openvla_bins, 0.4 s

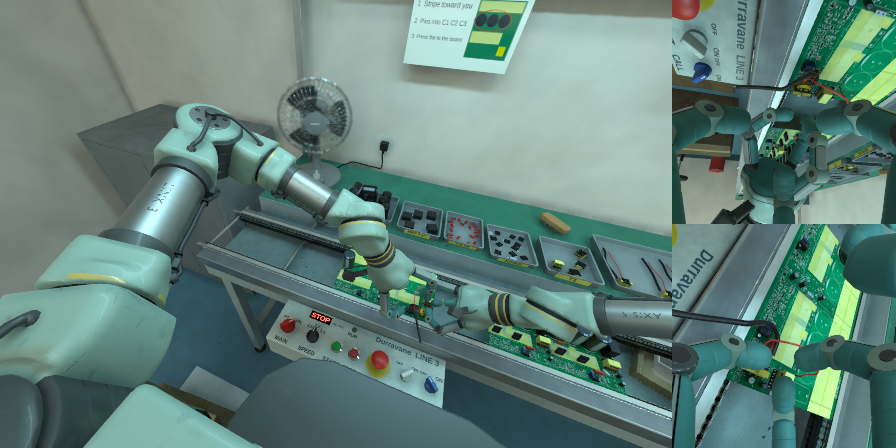R 223 194 617, -61 18 77, 36 -80 47, 20, tips 0 -19 133, 15 9 132, -15 9 132. L 159 163 566, 49 68 55, -33 -44 84, 55, tips 0 35 136, 31 -18 137, -31 -18 137. Base. Head 22 42. Camera 682, 3 -73 -68

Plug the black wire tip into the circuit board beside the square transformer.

130 127 126 128 128 128 42 128 128 128 128 128 128 128 128 128 128 128 128 128 128 128 99 128 128 128 128 128 128 128 128 128 128 128 128 128 128
